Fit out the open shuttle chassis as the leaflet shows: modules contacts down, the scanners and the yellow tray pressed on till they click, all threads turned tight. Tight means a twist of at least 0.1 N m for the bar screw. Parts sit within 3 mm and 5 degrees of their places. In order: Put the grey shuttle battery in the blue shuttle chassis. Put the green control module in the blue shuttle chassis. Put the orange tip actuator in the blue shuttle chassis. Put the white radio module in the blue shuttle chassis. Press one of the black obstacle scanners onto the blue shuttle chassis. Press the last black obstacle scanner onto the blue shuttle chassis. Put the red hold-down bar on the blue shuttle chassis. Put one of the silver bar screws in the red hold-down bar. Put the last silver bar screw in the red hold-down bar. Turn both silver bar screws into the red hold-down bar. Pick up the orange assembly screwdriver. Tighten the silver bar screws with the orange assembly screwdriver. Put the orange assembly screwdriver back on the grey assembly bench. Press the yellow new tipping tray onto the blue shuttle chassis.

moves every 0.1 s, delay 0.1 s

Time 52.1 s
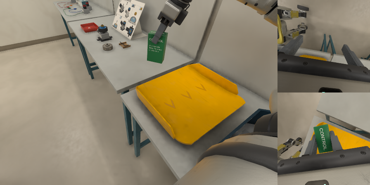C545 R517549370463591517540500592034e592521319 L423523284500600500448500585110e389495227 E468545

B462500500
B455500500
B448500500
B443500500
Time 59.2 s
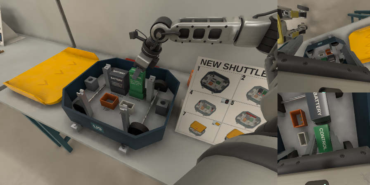C544 R498585363463591516541501591034e584528326 L423523284500600500448500585110e389495227 E468545

R501512500
R501516500
R500516499
R500512499
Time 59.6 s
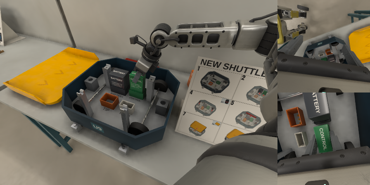C544 R498591363462591516541501591034e584530326 L423523284500600500448500585110e389495227 E468545

R500508500500500500512
R500504500
hold
hold
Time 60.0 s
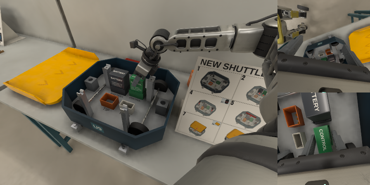C544 R498593363462591516541501591046e584530326 L423523284500600500448500585110e389495227 E468545

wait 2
R500492500
R501483500
R502473501
R507468502500499499500
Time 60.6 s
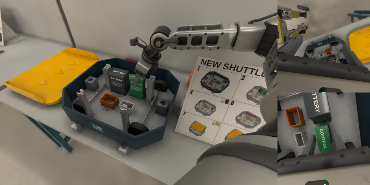C544 R498588363463591516541501591046e585529326 L423523284500600500448500585110e389495227 E468545

R523472505499496496500
R539478510497493494534
R548483512497492493500
R551487512498491493500
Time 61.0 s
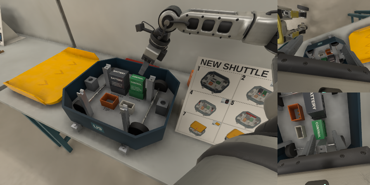C544 R510577366467594512534500594069e591527321 L423523284500600500448500585110e389495227 E468545

R551490513498491493500
R552494513498491492500e511498490
R552499514498491492500e509498492
R552504514498492492500e508500492
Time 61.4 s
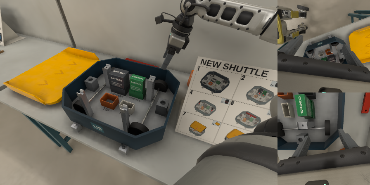C544 R533573372477597505521500598080e596526316 L423523284500600500448500585110e389495227 E468545

R551511513499492492500
R550517513500491492500
R548523512499491491500
R546527511500491491500
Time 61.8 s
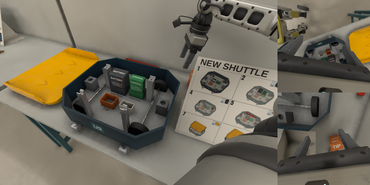C544 R556579377488599501508500600080e599528314 L423523284500600500448500585110e389495227 E468545

R540527511500492493500
R535524509500493494500
R524518507501495495500
R514511504501497497500
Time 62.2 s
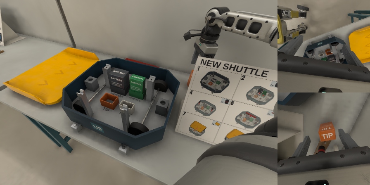C544 R573590381498600499496501600080e599530314 L423523284500600500448500585110e389495227 E468545

R506504502
hold
R500500500
hold
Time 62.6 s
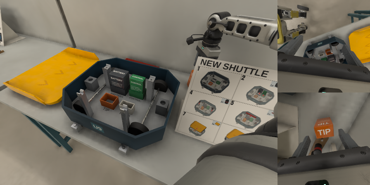C544 R575592382500600500494500600080e599530314 L423523284500600500448500585110e389495227 E468545

R500501500
R499506501500503500500
R498512501500505499500
R498519501500504499500
R499522501500503500500
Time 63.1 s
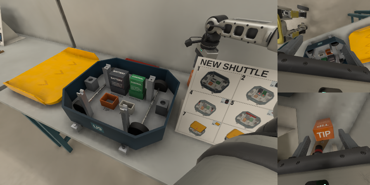C544 R575597382501600500499500600080e598531315 L423523284500600500448500585110e389495227 E468545

R500519501
R500512500
R500506500
hold
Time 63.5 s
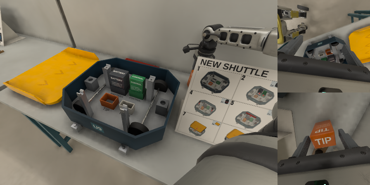C544 R575603383500600500501500600080e597532316 L423523284500600500448500585110e389495227 E468545

hold
hold
R500499500500500500460
hold
hold
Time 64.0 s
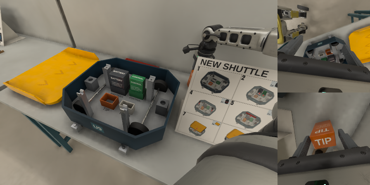C544 R575603383500600500501500600055e597532316 L423523284500600500448500585110e389495227 E468545

hold
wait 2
R500496500
R499488500
R494476499500504500500
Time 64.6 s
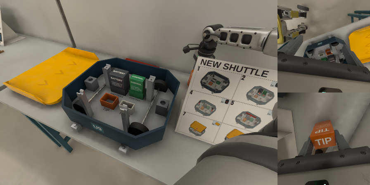C544 R575601382500600500501500600056e597531315 L423523284500600500448500585110e389495227 E468545

R487465496500509500500
R478458493500513500500
R472456491500517500500
R467457490500520500500e495489503
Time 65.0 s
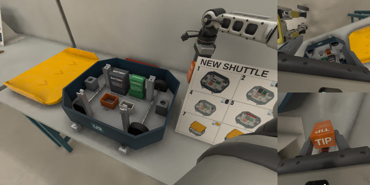C544 R566584380500600500520500598056e598529315 L423523284500600500448500585110e389495227 E468545

R465457489500522500500e493487505
R464459488500522500500
R462462487500522500500
R458466487500522500500
